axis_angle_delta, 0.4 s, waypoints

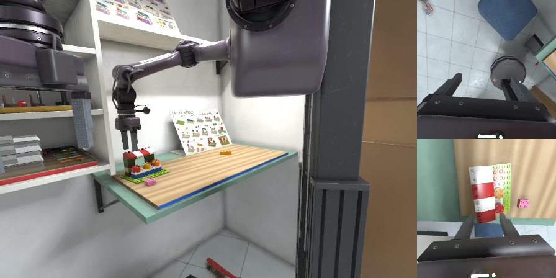R 569 -173 142, 0 0 -100, -88 48 0, 57. L 348 352 258, 0 0 -100, 0 -100 0, 110. Base. Camera 100 560 308, 19 -97 -17, -98 -19 -4

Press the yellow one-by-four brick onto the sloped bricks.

right position: -10.0 -11.3 0.0; rotation: -0.02 0.02 -1.00 14.3; gripper: 3.0
left position: 0.0 -0.1 0.2; rotation: 0.52 -0.84 -0.14 0.1
base: 0.0 0.0 0.0
